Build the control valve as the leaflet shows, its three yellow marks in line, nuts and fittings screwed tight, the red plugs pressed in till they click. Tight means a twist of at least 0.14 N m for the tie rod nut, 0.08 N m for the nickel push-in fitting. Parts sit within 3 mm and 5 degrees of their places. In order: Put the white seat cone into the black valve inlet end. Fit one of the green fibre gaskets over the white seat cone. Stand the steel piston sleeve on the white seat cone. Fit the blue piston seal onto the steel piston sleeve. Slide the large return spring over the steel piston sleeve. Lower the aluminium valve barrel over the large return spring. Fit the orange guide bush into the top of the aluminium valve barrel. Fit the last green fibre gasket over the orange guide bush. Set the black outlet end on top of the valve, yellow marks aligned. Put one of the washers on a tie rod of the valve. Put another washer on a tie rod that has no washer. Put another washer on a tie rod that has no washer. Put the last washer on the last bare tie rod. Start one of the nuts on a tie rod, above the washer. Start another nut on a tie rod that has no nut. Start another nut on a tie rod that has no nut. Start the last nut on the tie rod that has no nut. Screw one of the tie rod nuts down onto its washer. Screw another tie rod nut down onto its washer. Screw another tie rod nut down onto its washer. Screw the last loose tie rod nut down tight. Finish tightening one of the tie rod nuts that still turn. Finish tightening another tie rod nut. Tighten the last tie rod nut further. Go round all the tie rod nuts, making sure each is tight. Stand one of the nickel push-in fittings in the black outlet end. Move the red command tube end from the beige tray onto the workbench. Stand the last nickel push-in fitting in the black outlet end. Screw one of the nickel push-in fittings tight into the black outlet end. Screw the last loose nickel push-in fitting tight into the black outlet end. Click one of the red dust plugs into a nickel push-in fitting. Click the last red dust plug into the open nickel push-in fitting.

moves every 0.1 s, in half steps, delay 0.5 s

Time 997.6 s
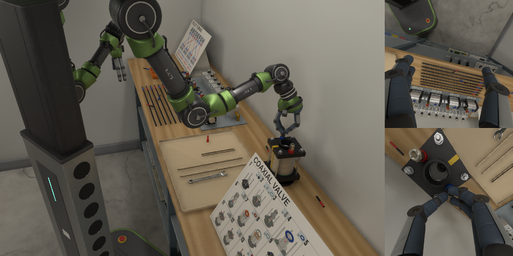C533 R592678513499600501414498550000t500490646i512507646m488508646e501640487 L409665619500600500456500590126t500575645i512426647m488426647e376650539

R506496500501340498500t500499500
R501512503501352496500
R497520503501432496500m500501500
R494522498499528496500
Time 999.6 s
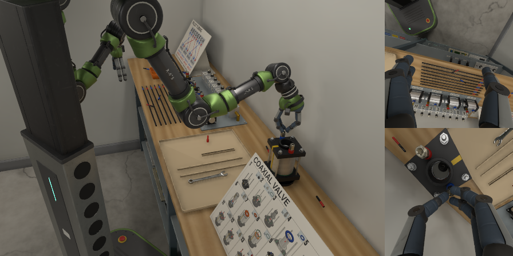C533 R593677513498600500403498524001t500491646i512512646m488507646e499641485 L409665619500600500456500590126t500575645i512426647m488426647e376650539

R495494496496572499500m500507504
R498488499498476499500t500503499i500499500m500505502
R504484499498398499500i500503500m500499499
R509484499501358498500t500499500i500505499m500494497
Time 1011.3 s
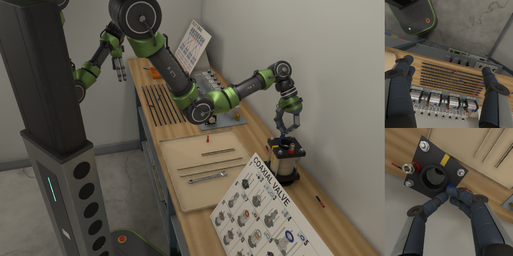C533 R592678512499600502434498575000t500491645i512503644m488509648e503639488 L409665619500600500456500590126t500575645i512426647m488426647e376650539

R501512503501352496500i500491498m500499499
R497520501501434496500i500486497m500501501
R494520498501528496500m500501501
R498512493501606498500i500493498
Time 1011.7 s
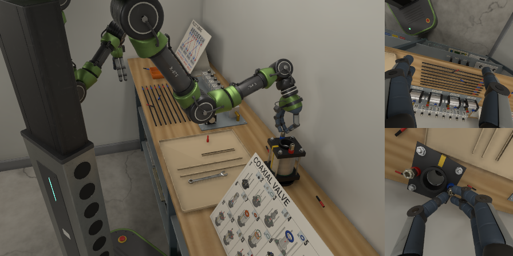C533 R592677512500600501436499577004t500491645i512514648m488510648e504638489 L410665619500600500456500590126t500575645i512426647m488426647e376650539

R501504490498646499500i500493497m500502502
R499500491498662499500i500491496m500503503
R493498496496652499500t500501501i500490495m500504504
R498488495497572497500i500488494m500505504
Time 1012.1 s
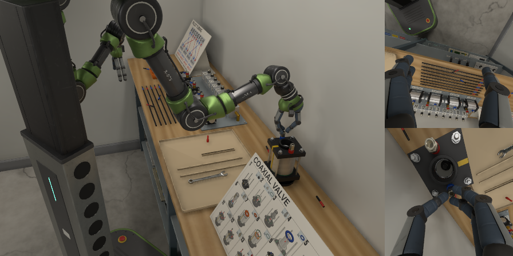C533 R593678513499600500401499513003t500491645i512515649m488507646e498642484 L409665619500600500456500590126t500575645i512426647m488426647e376650539

R503480497497476497500t500502501i500491495
R504482499499398497500t500503500i500494497m500502500
R501486503499364497500
R497494503499390497500t500499499i500507504m500497497
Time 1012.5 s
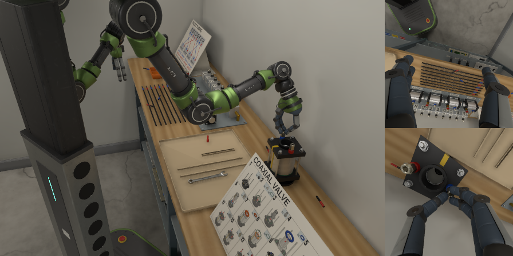C533 R592678513499600502434498575001t500490645i512508647m488508647e503639488 L409665619500600500456500590126t500575645i512426647m488426647e376650539

R496496501t500499499
Ri500506503
hold
hold
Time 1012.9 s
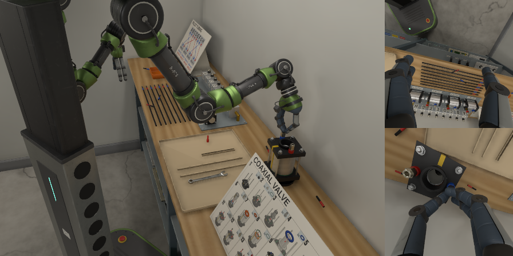C533 R592677513500600501429499570000t500492647i512501643m488511649e504638489 L410665619500600500456500590126t500575645i512426647m488426647e376650539

hold
R500508500499450502500
R502516501499416502500
R501520498499456502500
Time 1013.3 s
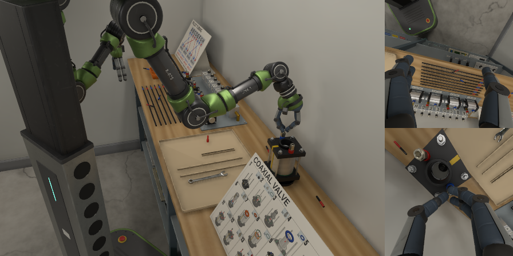C533 R592676513500600500408500539000t500491646i512508647m488508647e499641486 L409665619500600500456500590126t500575645i512426647m488426647e376650539

R499520496500536500500
R503514492501608498500i500499500
R503508491501646498500m500499500
R501504492499662497500i500501501m500498500
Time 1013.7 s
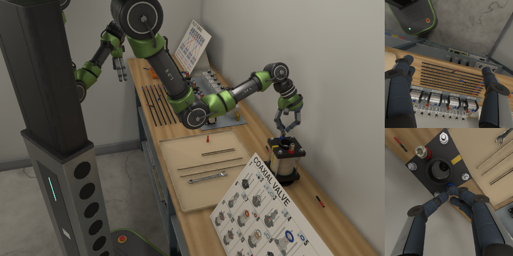C533 R592677513500600500404500528000t500491646i512508647m488508647e499641485 L409665619500600500456500590126t500575645i512426647m488426647e376650539

R498498495497652497500i500503502m500496500
R497492497496572499500t500501499i500504503m500494499
R500486500498476499500t500502499i500506504m500492499
R506482500498396499500i500506503m500492498
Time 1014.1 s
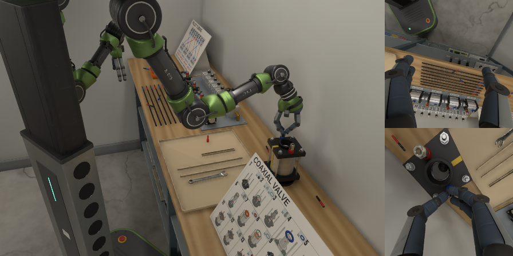C533 R592678513499600501409498541001t500490646i512507646m488509647e499641485 L409665619500600500456500590126t500575645i512426647m488426647e376650539

R509484499501356498500
R506496500501342498500t500499501i500497497m500504500
R501510503501352496500
R497520503499432496500i500496498
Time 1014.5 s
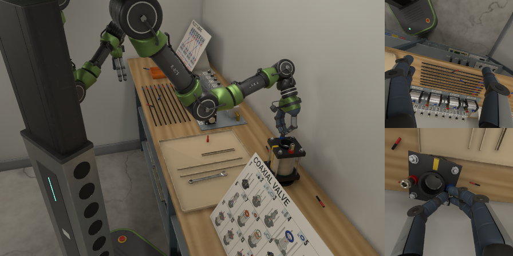C533 R592678512499600501451499587000t500491645i512508647m488509647e507636491 L409665619500600500456500590126t500575645i512426647m488426647e376650539

R494520498499528496500
R498516495501606498500m500506502
R501512492500648500500i500498500m500510504
R501506492498664499500i500500501m500512506
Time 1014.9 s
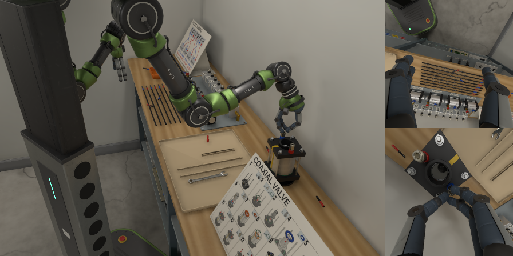C533 R593677513497600500406498534000t500491645i512510648m488505646e501640486 L409665619500600500456500590126t500575645i512426647m488426647e376650539

R496502494496654499500i500501502m500513506
R494496498497572497500i500502502m500514506
R497490501499476497500m500515506
R503486503500396500500
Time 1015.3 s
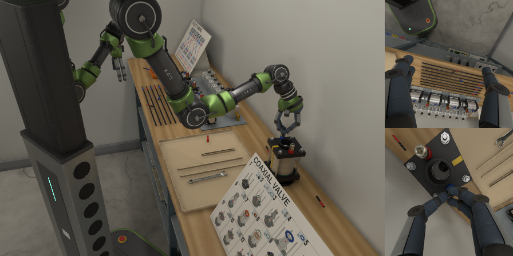C533 R592678513499600500405499532000t500491646i512507646m488504644e499641485 L409665619500600500456500590126t500575645i512426647m488426647e376650539

R508486503500356500500i500499499m500503502
R505498504501340498500i500498497m500504502
R501510504499352496500i500498497m500497499
R495520502499434496500i500498497m500497498
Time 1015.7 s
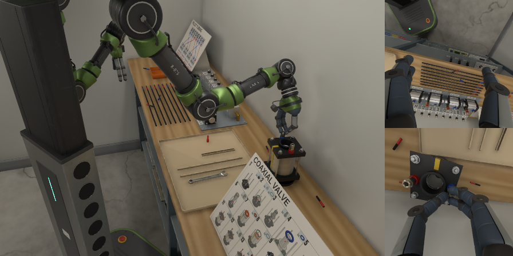C533 R592678512499600501451499587000t500491646i512508648m488506645e507636491 L409665619500600500456500590126t500575645i512426647m488426647e376650539

R494520498499530496500i500500499
R498514493501606498500i500501502m500497499
R503508491501646498500m500496499
R501504492499662497500t500501499m500495499
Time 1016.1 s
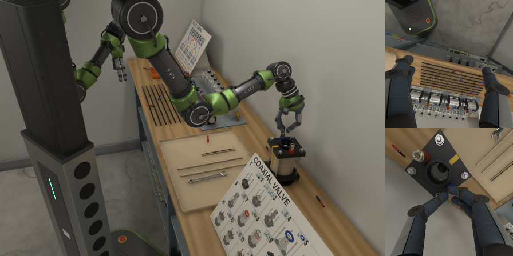C533 R593677513497600500406498533002t500491646i512508646m488511648e501640486 L409665619500600500456500590126t500575645i512426647m488426647e376650539

R496500494497654497500i500505504m500493499
R497492497497572497500i500507505m500492499
R500486500498476499500t500501499i500511505m500491498
R504482499498398499500
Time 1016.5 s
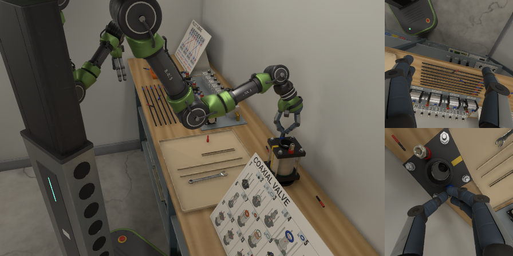C533 R592678513499600501409499541000t500491646i512505644m488510646e499641485 L409665619500600500456500590126t500575645i512426647m488426647e376650539

R509484499500358500500t500500501i500505500m500499498
R508492503501342498500t500499501i500507500m500500497
R502504505501352496500i500509499m500501497
R494510504499432496500i500508499m500498497
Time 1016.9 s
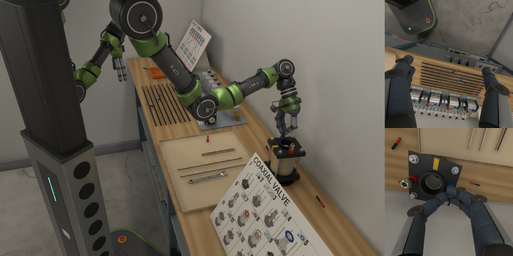C533 R592678512500600501451499587000t500491645i512504646m488509648e506636490 L409665619500600500456500590126t500575645i512426647m488426647e376650539

R492514499499528496500m500494496
R494510494499606497500i500507503m500490496
R499504491500646500500
R498500493498664499500
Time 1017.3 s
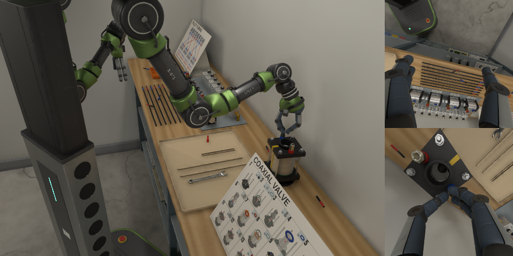C533 R593678513497600500406497534002t500491645i512508646m488512648e501640486 L410665619500600500456500590126t500575645i512426647m488426647e376650539

R493496496496654499500
R494490498496572499500
R497484501496476499500
R504480501498396499500
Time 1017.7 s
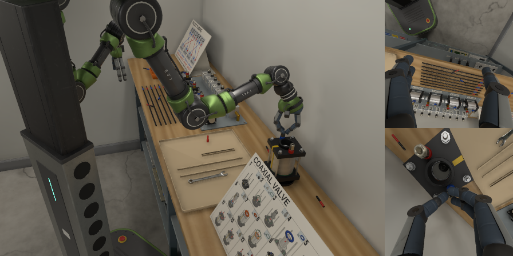C533 R592679513499600501409499541001t500491646i512506643m488510645e499641485 L409665619500600500456500590126t500575645i512426647m488426647e376650539

R508480501501356498500
R505488504501342498500i500501503m500497501
R500500506501352496500i500499503m500494501
R494508504499434496500i500498502m500490499
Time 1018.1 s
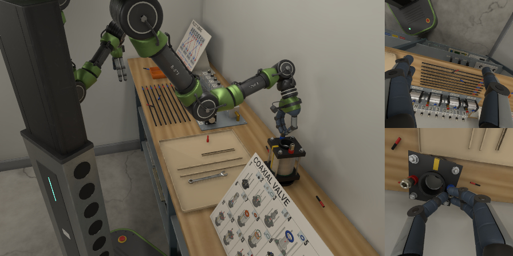C533 R592678512499600501451499587001t500491646i512507644m488510646e507636490 L410665619500600500456500590126t500575645i512426647m488426647e376650539

R492516499499528496500i500500502m500488497
R498514495501606498500i500503501m500488495
R503512491500646500500i500507502m500490495
R503506491498664499500
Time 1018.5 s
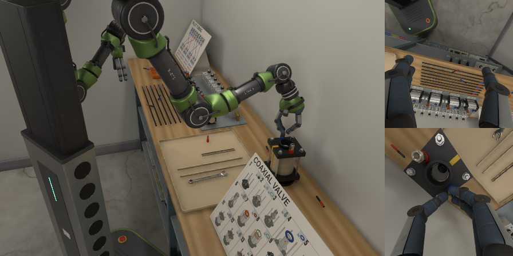C533 R593678513498600500406498534002t500491646i512508646m488511648e500640486 L410665619500600500456500590126t500575645i512426647m488426647e376650539

R498502493496654499500i500510501m500503498
R498494495496574499500t500501500i500512502m500504498
R501486498496476499500t500502499i500513502m500505498
R504482499498398499500i500516504
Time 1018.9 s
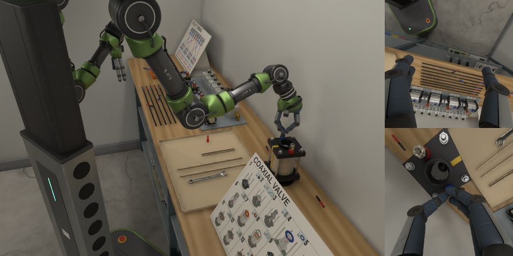C533 R592678513499600501408499540000t500490646i512502646m488506648e499641485 L409665619500600500456500590126t500575645i512426647m488426647e376650539

R508482503501356498500t500501500i500516505m500498500
R502490505501340498500t500499501i500513505m500494501
R497502508501352496500
R492512506499432496500t500499500i500493499m500490499
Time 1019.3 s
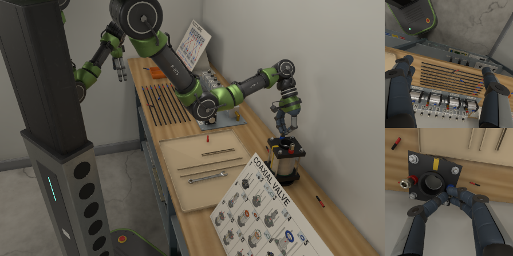C533 R592678512499600501451499587000t500491646i512506645m488510646e507636490 L410665619500600500456500590126t500575645i512426647m488426647e376650539

R490518499499528496500i500488497m500490497
R496514492501608498500m500493497
R504508489500648500500i500485494m500497498
R502504488498664499500i500487494m500503500
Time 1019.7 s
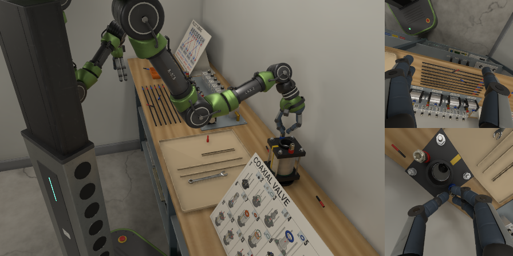C533 R593678513498600500406498534004t500491646i512513648m488512648e501640486 L410665619500600500456500590126t500575645i512426647m488426647e376650539

R496500492496652499500t500502500i500488494m500509502
R500490494496572499500t500503500i500489494m500513503
R504482495496476499500t500504499i500490494m500517504
R503482497498398499500t500505498i500491494m500519505
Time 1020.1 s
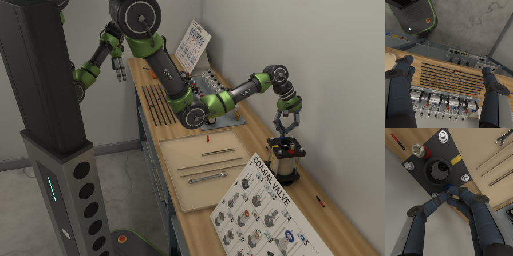C533 R592678514499600501405499531000t500490646i512508647m488503645e498641485 L408665619500600500456500590126t500575645i512426647m488426647e376650539

R501484503501366498500
R497492501499392496500t500498500i500503502m500493499
R496498499499434496500
hold
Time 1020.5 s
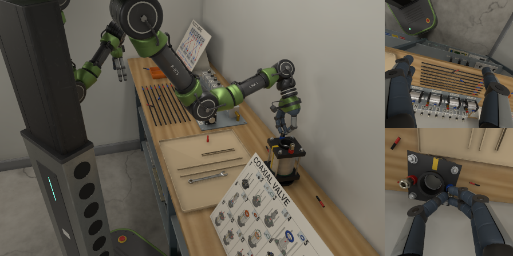C533 R592678513499600501451499587000t500491646i512508647m488506645e506636491 L410665619500600500456500590126t500575645i512426647m488426647e376650539

Ri500502501
hold
hold
R497506501500450500500m500499500
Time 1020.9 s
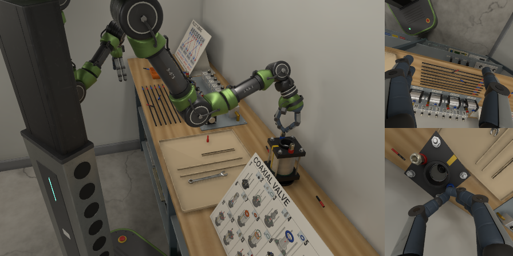C533 R592676513499600500410499544001t500493645i512504645m488517648e501640487 L409665619500600500456500590126t500575645i512426647m488426647e376650539

R499514502500418500500
R500518500500458500500
R499520496500538500500
R501514492500610500500m500502502
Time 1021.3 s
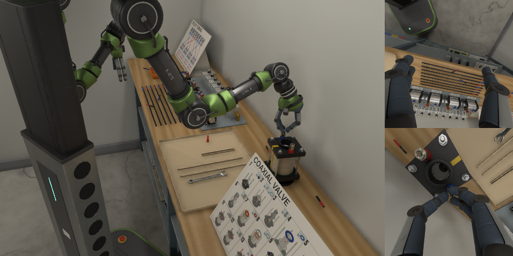C533 R592677513500600500407500537000t500491645i512508647m488509647e499641486 L410665619500600500456500590126t500575645i512426647m488426647e376650539

R502508488500648500500t500500501m500503502
R499504489498662499500i500502501m500505503
R494500492496652499500
R495492496496572499500i500504502
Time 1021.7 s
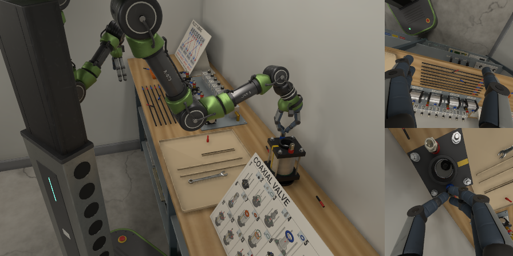C533 R592678514500600500401500513000t500491645i512508647m488507646e497642484 L409665619500600500456500590126t500575645i512426647m488426647e376650539

R496486499496476499500i500505503m500499500
R503482499498396499500i500501501m500496498
R507484498498356499500i500501500m500493496
R506496500499340497500i500499499m500496498
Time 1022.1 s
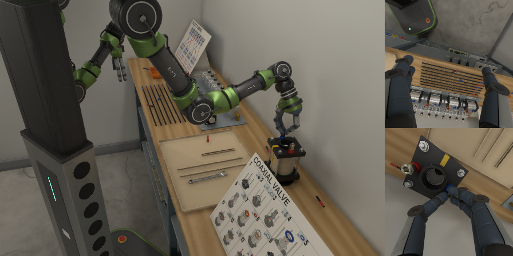C533 R592678513499600502426498568000t500491646i512507646m488509647e503639488 L409665619500600500456500590126t500575645i512426647m488426647e376650539

R501512503499352496500t500500499i500499499
R497520503501432496500m500501501
R496522501501528496500m500502501
R499518496501606498500m500505503
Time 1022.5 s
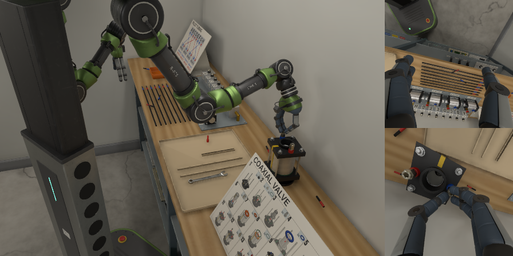C533 R592677513499600501436499577002t500491646i512510648m488510648e504638489 L410665619500600500456500590126t500575645i512426647m488426647e376650539

R503514492500646500500m500509505
R503508492498664499500m500510505
R498506493498654499500m500510505
R497498497496572499500m500510505
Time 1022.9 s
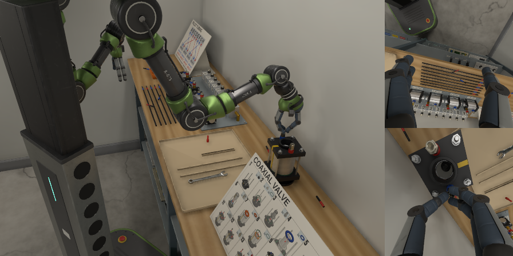C533 R592677513499600500401499513000t500491645i512508647m488505645e498642484 L409665619500600500456500590126t500575645i512426647m488426647e376650539

R501492498496476499500
R504490499498398499500m500507504
R509490499498356499500m500507504
R506500502499340497500m500501501
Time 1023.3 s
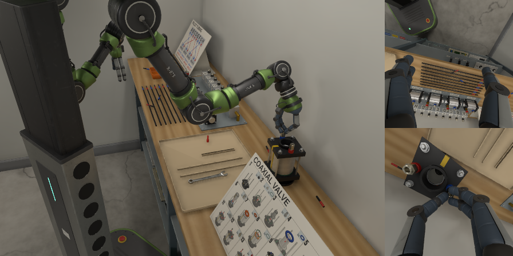C533 R592678513499600502434498575000t500491645i512508647m488506644e503639488 L409665619500600500456500590126t500575645i512426647m488426647e376650539

R501510503499352496500m500496499
R495518502499434496500m500495498
R494520498501530498500m500496498
R498514493501606498500m500494497
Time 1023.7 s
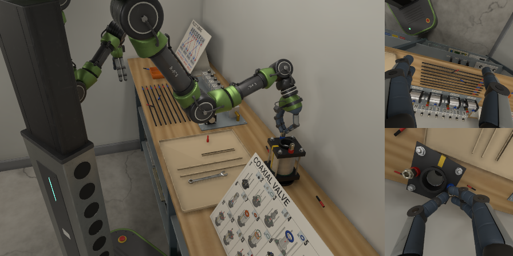C533 R592677513499600501429498570002t500491645i512508647m488513648e504638489 L410665619500600500456500590126t500575645i512426647m488426647e376650539

R501508490500646500500m500493497
R501502492498662499500i500503502m500492496
R496498492496654499500t500501501i500505503m500491497
R496492494496574499500t500502501i500506504m500491497
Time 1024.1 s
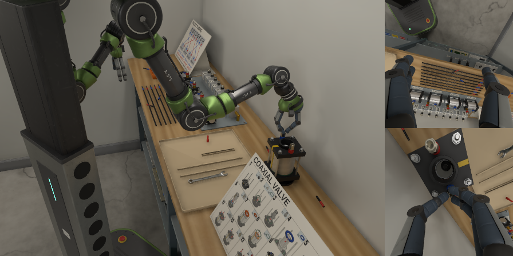C533 R593678513499600500401499513002t500491645i512508647m488511648e498642484 L409665619500600500456500590126t500575645i512426647m488426647e376650539

R499484497496478499500i500507504m500490497
R503482497498398499500t500503500i500507503
R505484498500356500500t500500499i500498498m500502501
R504496499501340498500t500499499m500507502
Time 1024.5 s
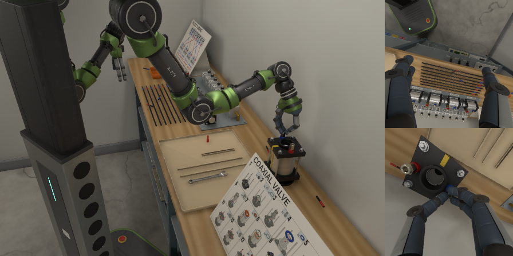C533 R592679513499600502433498575000t500490645i512507646m488509646e503639488 L409665619500600500456500590126t500575645i512426647m488426647e376650539

R501512503499352496500m500506502
R497520503499432496500
R496522501499528496500
R498520495501606498500m500503502
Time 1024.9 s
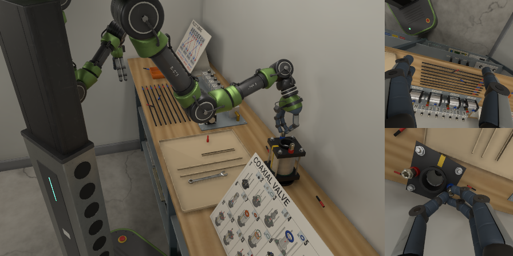C533 R592677513498600501429498570000t500492646i512513649m488502645e504638489 L410665619500600500456500590126t500575645i512426647m488426647e376650539

R503514492500648500500m500506504
R503510492498664499500
R498506493496654499500
R497500497496572499500m500507504
